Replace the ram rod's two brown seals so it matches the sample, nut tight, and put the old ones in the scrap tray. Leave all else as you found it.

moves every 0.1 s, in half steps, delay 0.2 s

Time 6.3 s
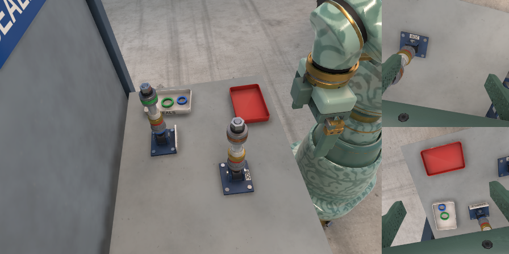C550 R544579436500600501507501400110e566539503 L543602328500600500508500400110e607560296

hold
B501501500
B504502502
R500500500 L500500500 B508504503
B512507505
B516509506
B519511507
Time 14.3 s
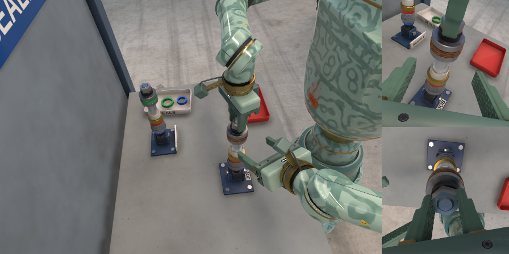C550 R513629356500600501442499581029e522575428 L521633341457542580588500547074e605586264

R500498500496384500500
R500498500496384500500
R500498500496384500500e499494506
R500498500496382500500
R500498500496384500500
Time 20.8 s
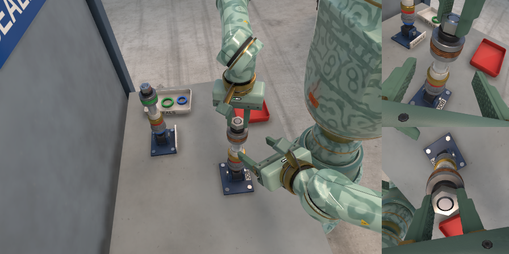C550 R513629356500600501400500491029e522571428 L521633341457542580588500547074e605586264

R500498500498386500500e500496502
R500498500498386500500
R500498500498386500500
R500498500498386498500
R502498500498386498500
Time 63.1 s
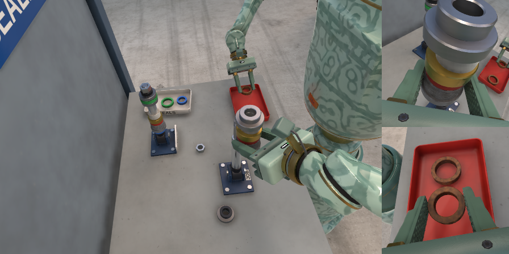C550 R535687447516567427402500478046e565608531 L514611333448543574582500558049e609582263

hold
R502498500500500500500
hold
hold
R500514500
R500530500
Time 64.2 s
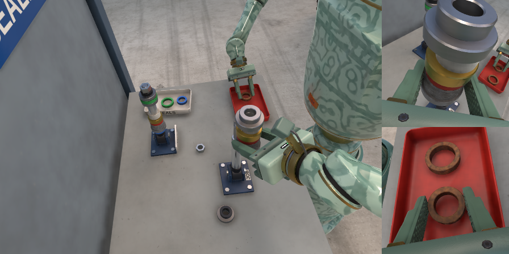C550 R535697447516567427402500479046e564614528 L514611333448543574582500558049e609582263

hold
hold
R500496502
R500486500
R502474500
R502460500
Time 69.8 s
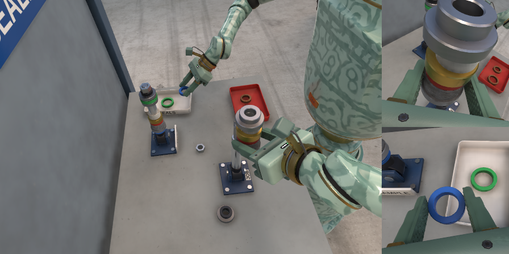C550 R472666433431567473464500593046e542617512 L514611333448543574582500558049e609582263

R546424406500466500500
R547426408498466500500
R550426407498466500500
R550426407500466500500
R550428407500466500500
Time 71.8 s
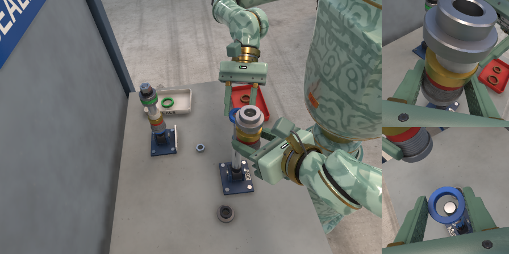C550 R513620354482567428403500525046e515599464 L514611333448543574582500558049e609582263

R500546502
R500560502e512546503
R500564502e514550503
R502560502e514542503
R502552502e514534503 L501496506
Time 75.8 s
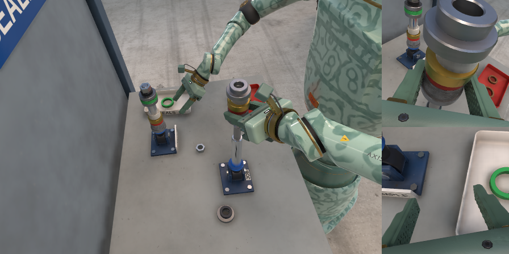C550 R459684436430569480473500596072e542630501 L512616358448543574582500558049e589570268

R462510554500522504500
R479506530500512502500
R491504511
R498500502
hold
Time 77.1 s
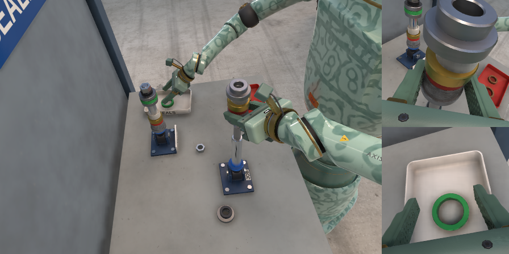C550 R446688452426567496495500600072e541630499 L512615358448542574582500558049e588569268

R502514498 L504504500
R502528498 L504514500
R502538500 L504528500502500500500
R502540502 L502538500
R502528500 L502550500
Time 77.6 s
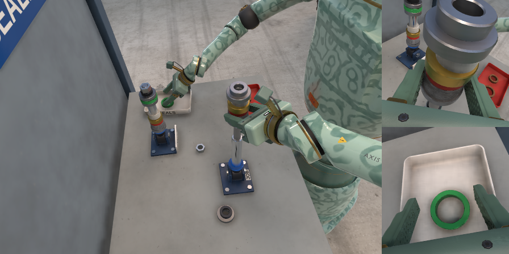C550 R446693452426567496495500600072e541632496 L512619358448542574582500558049e587571268

R502510500500500500460 L504556500
R502502500500500500460 L504554500e483526504
R500500500500500500460 L504548500e488536503
R500500500500500500490 L502544500e494540499
R502500500500500500490 L502542500e498540498
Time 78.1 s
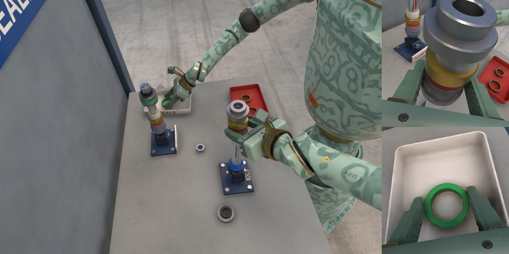C550 R446697452426567496495500600056e541634495 L512635358448542574582500558049e583578269

R502500502500500500490 L504542500e500544500
L504538500e504546500
L502542500e506550501
L502548502e510560503
L504562500e519580508
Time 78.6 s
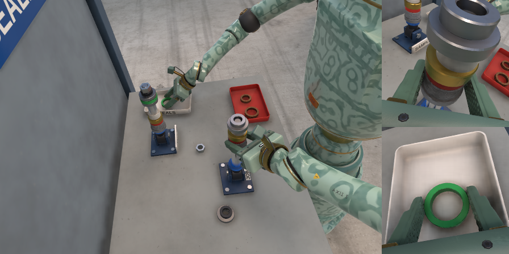C550 R447697452426567496495500600056e541634495 L512648358448542574582500558049e582590269

L502572500e527594511
L504568500e529590515
L504558500e526574517
L502544500e518554516
L502530502e511534511
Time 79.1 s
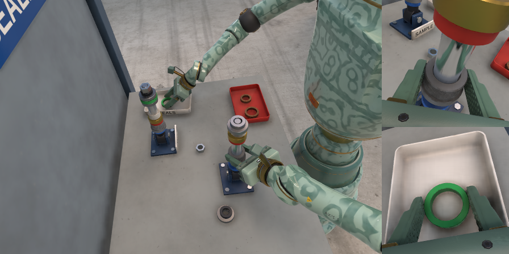C550 R447697452426567496495500600056e541634495 L512667358447542574581500558049e589613272

L502514502e503516506
L502506502498500500522e502506502
Le500502502
hold
hold
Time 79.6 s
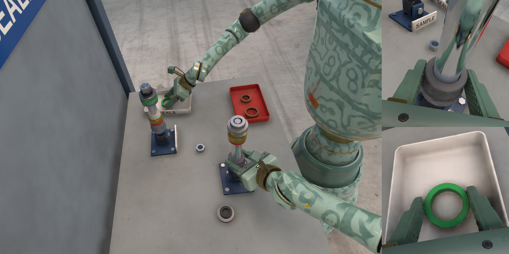C550 R447697452426567496495500600056e541634495 L512670358447542574581500558049e590617274

hold
hold
L500498500
L500488500
L500474500e493474489
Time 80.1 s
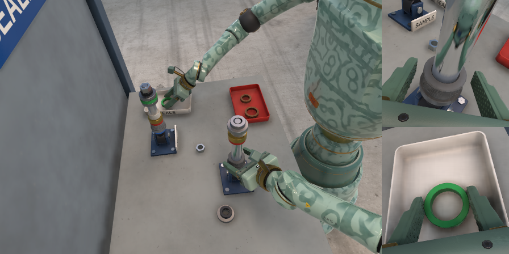C550 R447697452426567496495500600056e541634495 L512670359447542574581500558071e590617274

L502454500e485452484
L500436500e476428481
L500430500e472414483
L500432502e467408487
L500432502e470410495
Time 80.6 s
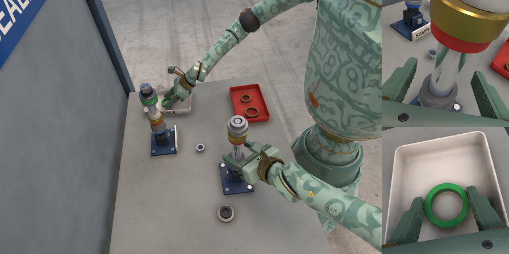C550 R447697452426567496495500600056e541634495 L512657358447542574581500558071e585602270

L500428500500500500500e486418497
L500436500e496436498
L500454502e500456498
L500472502e502474498
L502486502e502494500
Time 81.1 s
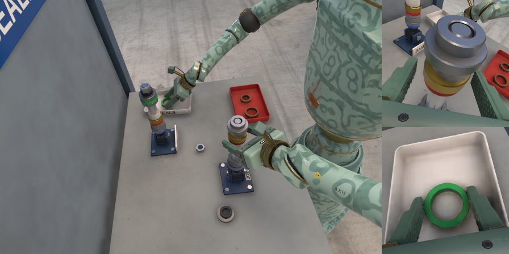C550 R447697452426567496495500600056e541634495 L512640358447542574581500558071e582582269

Le502502500
Re502506496 L500500500
hold
hold
hold
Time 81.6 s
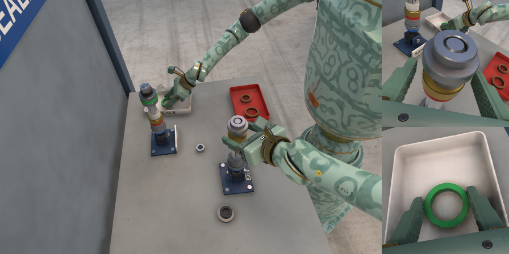C550 R447697452426567496495500600056e542635495 L512639358448542574582500558071e582582269

hold
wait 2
R500486500 L498500498
R500470500 L498502498500500500460
R500452498 L500502500500500500460
R503442494500496500500 L502500500500500500460
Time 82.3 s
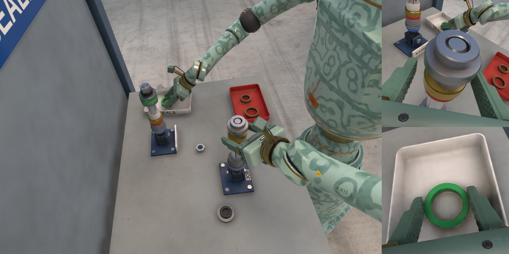C550 R447694452426567496495500600056e542634496 L511639358448542574582500558069e583582269

R510440481500488500500 L502498500500500500490
R520438460500478500500 L502498500500500500490
R532428439500472500500 L502498500500500500490
R540418422500470500500 L502500500
R547416412500468500500 L502512500
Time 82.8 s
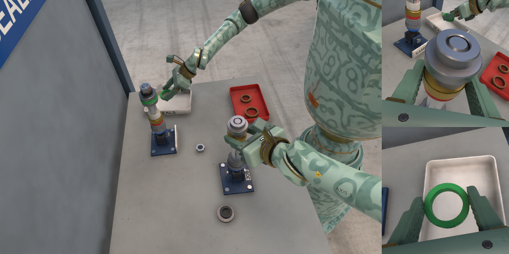C550 R452675442428567484478500597056e541627503 L512639358448542574582500558051e583582269

R549416408500466500500 L502526500
R551418409500466500500 L500546500500500500500
R554418407500464500500 L500560498
R554420405498464500500 L500566498
R556422407498464498500 L500568498
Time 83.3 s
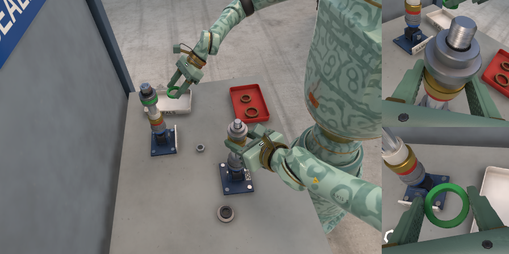C550 R465654420435567464451499587056e536619503 L512647358447541574582500558051e583592269

R558422407500462498500 L500562500
R560422404500458500500 L500556500
R562426404500456500500e464474456 L500548498
R566430404498456500500 L500540498
R570434403498456500500 L500526500
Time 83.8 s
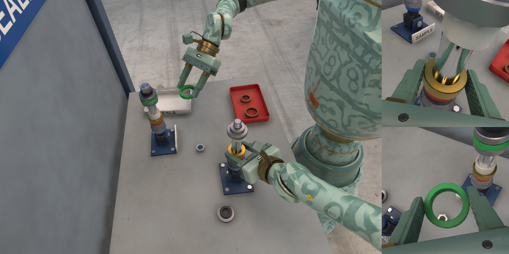C550 R482633394453567443423499564056e526612494 L511661358447541574581500558051e587607271

R572442401500454500500
R572454401500454500500 L502514500
R575466399498454498500 L502510498
R572482407498460498500 L502508500
R564498422498468500500 L502506500498500498521
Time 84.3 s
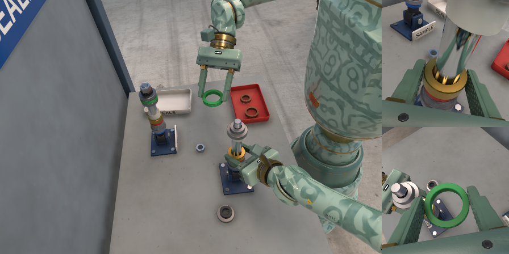C550 R502619367481567429403500525056e517604475 L511662358447541574581500558051e588609271

R546506446498480500500
R525508468500490500500
R511504487
hold
hold
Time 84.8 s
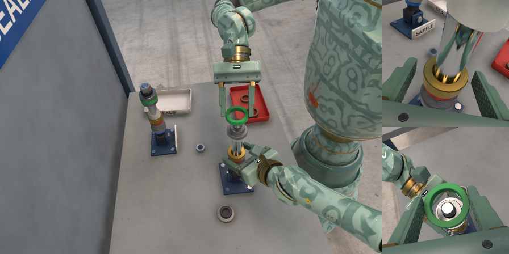C550 R513620354494567426400500508056e516605464 L512663358447542574581500558072e587609271

L500500498
L507498489
L516498478
R502500500 L528496465
L533496453
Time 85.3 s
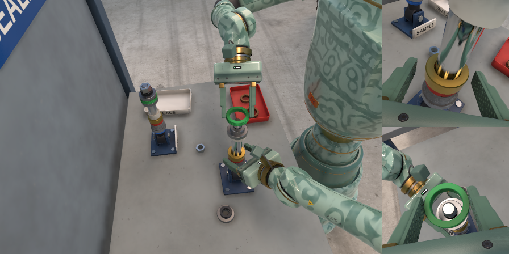C550 R513620354494567426400500508056e516605464 L514663355447542574581500558072e591609270

L527502452500502500500
L514512457
L491532453502502502500
L469552449504502502500
L449568445502496502500e497574534
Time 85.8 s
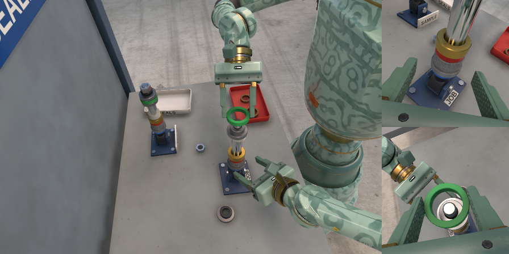C550 R513620354494567426400500508056e516605464 L518666343448541575582500557072e603612269

L437576443500490502500e489582545
L441576450498482498500e485570545
L448564459496478498500
L465546470496484498500
L480526482
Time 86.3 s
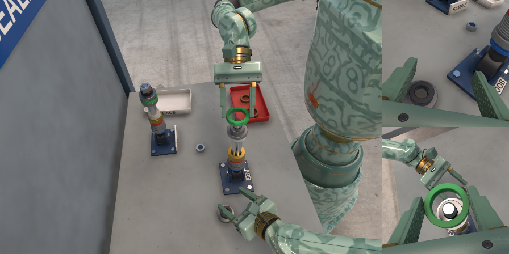C550 R513620354494567426400500508056e516605464 L502687327440541568575500566072e600631279

L491512491498496500500
hold
hold
hold
hold
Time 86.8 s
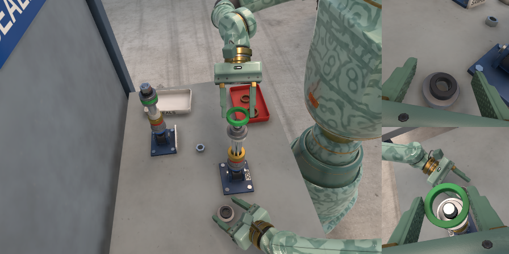C550 R513620354494567426400500508056e516605464 L500689325438542566573500568072e599633281

hold
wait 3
R500510502 L502512500
R500522502 L502526500
R502538500 L502534502
R502548500e514542503 L502536502e501530526
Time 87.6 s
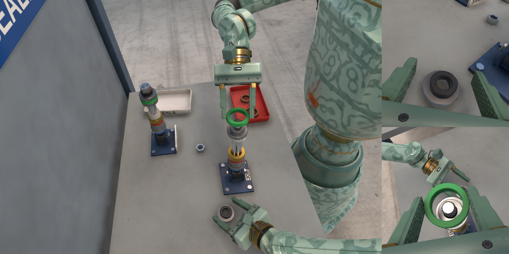C550 R513624354494567426400500508056e517607464 L501693326438542566573500568072e599635283

R500548502e516542504 L502524500e502524520
R500542500e512530505 L502510500500500500460
R500534500 L500500500500500500460
R502538500 L500500500500500500460
R500546500 L498500500500500500490
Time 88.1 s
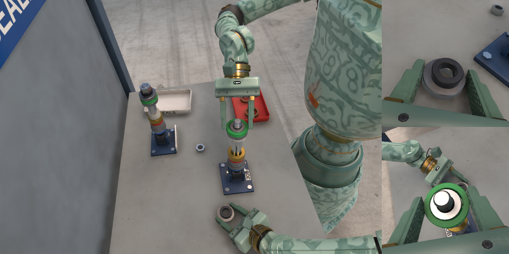C550 R513632354493565425400499508056e520615465 L501697326438542566573500568054e598639287

R500548500504498496490 L498500500500500500490
R500540500504500496490 L498500500500500500490
R500530500507500495490
R500520500
R500512500
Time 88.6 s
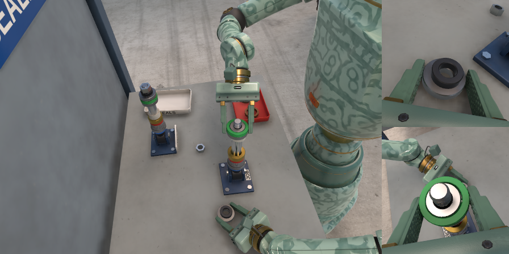C550 R513636354494565424400499508056e521618466 L501697326438542566573500568054e598639287

L500492500
R500510500504500498516 L500482500
L500464500
L502448500500502500500
R502496502500500500500 L506430505500506500500
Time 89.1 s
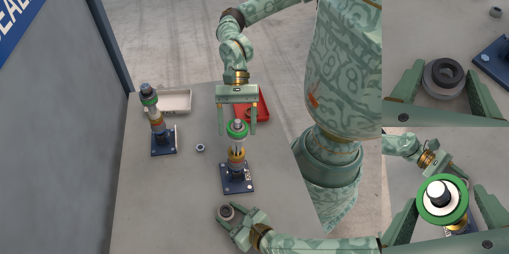C550 R513638354494567426400500508072e521617465 L501693326438542566573500568054e599637284

L507416507500508500500
L511412509500510500500
R502500502 L511408509502512502500
R503498512 L513410511502514502500
R503496526 L513410513502512500500
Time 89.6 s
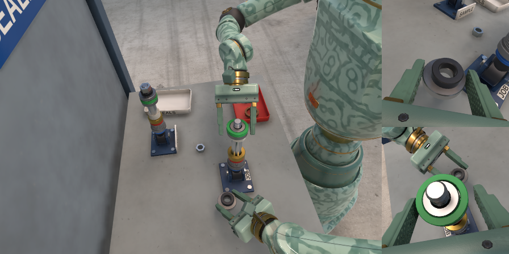C550 R513638355494567426400500508072e521617466 L503669328444542571579500562054e601623274

R504492543 L513408515500512500500
R507492553500500500484 L513410515500512500500
R503500551506502499500 L513410515502510500500
R496516542513502495500 L514410518502510500500
R482542536521504492500 L514410518500510502500
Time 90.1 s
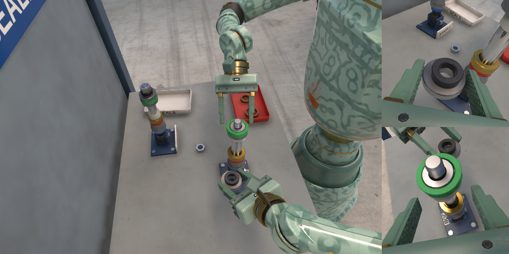C550 R514637366494568427400500509056e521616476 L506647331451543576584500554054e601611268

R470568537527506491500 L512412521500510502500
R460588538533508489500 L513414527502508500500
R450600539537508490500 L513418531502506500500
R446604537539510490500 L513432535
R446604535541514492500 L510448541
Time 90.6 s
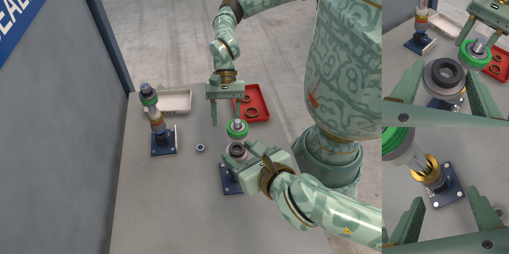C550 R504657376497586448401506515056e521614475 L510623338457542580588500547054e600602266

R442602534543516492500 L509468551
R440598534545516492500 L506490557500498500500
R447586529543516494500 L507504555
R453570525539516496500 L507510551
R468546519526512499500 L506510537
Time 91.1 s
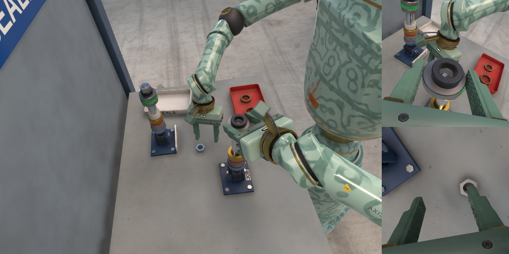C550 R488684385500599487405504531056e520615456 L512617352457543580588500548054e595602267

R483526510514506501500 L504506522
R491512505
hold
L502498500
hold
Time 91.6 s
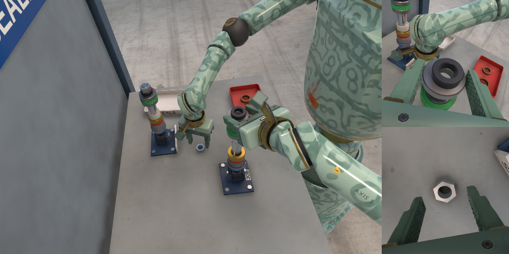C550 R483691388500600500407500536056e522616446 L512619357457542580588500547054e592604268

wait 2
R511492493493502505510
R522486484483504512500
R536476482472506521500
R552462481461510528500
R566446479448510533500
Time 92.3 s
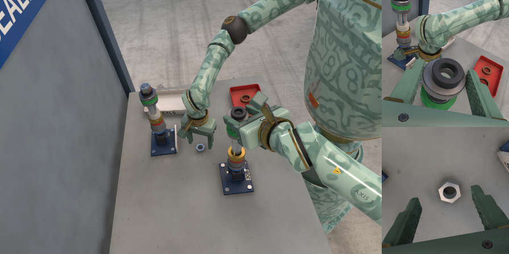C550 R486689386493599491408497539066e521617457 L512619357457542580588500547054e592604268

R575430475440510536500e537542608
R579414472434510540500e555560592
R578400466432510541500e569570569
R572390459430508539500e578578542
R565386456428508539500e582580520
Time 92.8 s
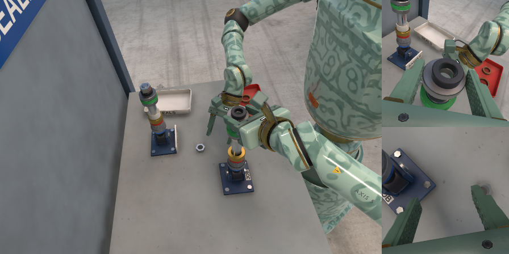C550 R506671379460573445414492551066e532630483 L512619357457542580588500547054e592604268

R549396455434506538500e575572497
R531410451442504532500e565562476
R512440457457502524500
R497470470474500516500
R494490483487500509500
